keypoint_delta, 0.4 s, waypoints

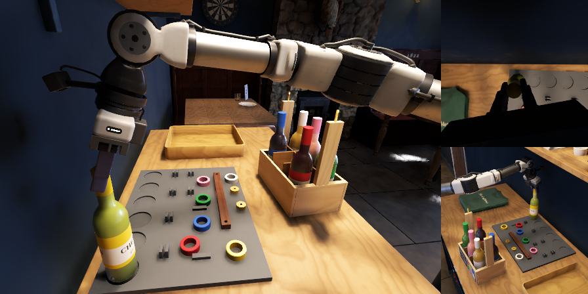R -194 198 313, -34 93 -13, -36 0 93, 25. Base. Camera 427, 1 40 92, 100 -2 0

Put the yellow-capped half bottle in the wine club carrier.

R604439403479499546508500503 B500500500
